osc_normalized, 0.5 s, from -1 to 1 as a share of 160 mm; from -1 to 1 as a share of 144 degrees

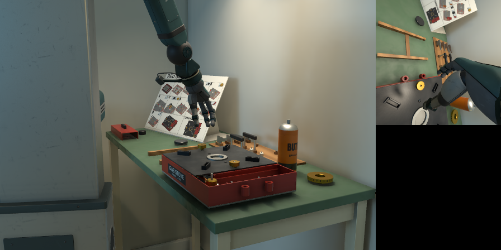R 312 -385 154, -28 -13 -95, 83 -53 -17, 81, tips 15 -1 124, 21 95 126, 4 94 125. Base. Camera -884 -232 383, 98 -9 -19, -9 -100 -1

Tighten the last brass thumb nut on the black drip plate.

[0.015, -0.043, -0.003, -0.020, 0.123, 0.250, -0.69, 0.000, 0.000, 0.000, 0.000, 0.000, 0.000, 0.000, 0.000, 0.000, 0.000, 0.000, 0.000]
